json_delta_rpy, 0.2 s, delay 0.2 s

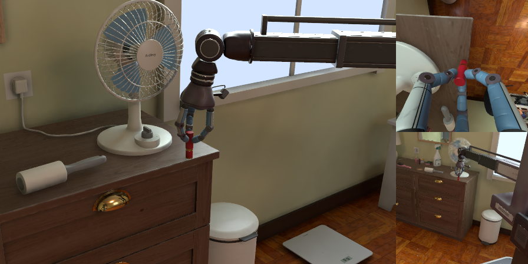R 893 124 861, 17 1 -99, -31 95 -4, 13, tips 0 -18 146, 12 7 145, -11 7 145. Camera 727 1349 1361, 11 -92 -37, -99 -13 3

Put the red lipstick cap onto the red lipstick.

{"arm": {"grip": 0.00, "thumb": {"thumb_x": 0.0, "thumb_y": -21.0, "thumb_z": 11.5}, "index": {"index_x": 23.6, "index_y": 13.9, "index_z": 18.7}, "middle": {"middle_x": -22.7, "middle_y": 14.9, "middle_z": 19.0}}}
